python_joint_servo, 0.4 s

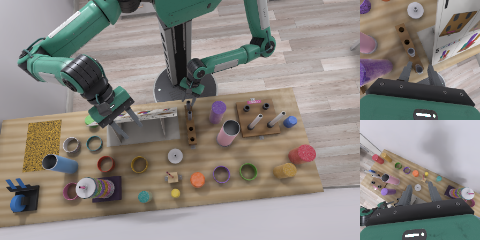R joints 66 72 -37 113 -95 87 17, 574 -404 1361, 54 20 -82, 34 -94 0, 43. L joints 38 9 -81 108 -155 83 38, 391 -142 942, 25 -32 -91, -77 -63 1, 43. Torso joints 819. Base. Camera 811 -320 1975, -31 9 -95, 40 92 -4
right.servo_j([1.160, 1.260, -0.640, 1.977, -1.664, 1.522, 0.289])
right.gripper.move(0.043)
left.servo_j([0.667, 0.154, -1.422, 1.887, -2.697, 1.448, 0.665])
left.gripper.move(0.043)
torso.move(0.819)
base.move(0.000, 0.000, 0.000)

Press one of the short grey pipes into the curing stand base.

right.gripper.move(0.044)
left.servo_j([0.620, 0.160, -1.460, 1.790, -2.749, 1.333, 0.649])
